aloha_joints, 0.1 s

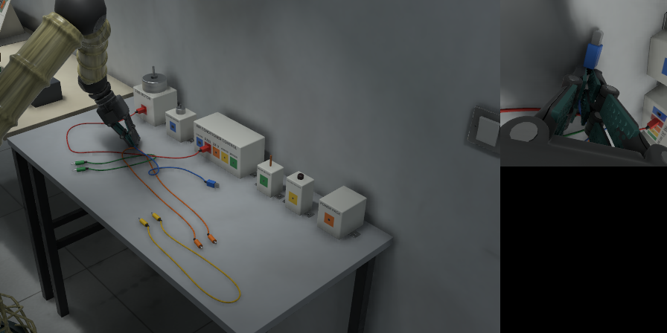R joints 132 -1 44 107 -77 -60 35, 697 60 23, 35 -33 -88, 72 -50 47, 6. Torso joints 479. Base. Camera -79 -1534 1005, 53 67 -53, 79 -61 2
[2.299, -0.013, 0.766, 1.871, -1.346, -1.053, 0.616, 0.05, 0.479, 0.000, 0.000, 0.000]

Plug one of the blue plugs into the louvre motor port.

[2.272, 0.018, 0.786, 1.845, -1.286, -1.064, 0.539, 0.03, 0.479, 0.000, 0.000, 0.000]
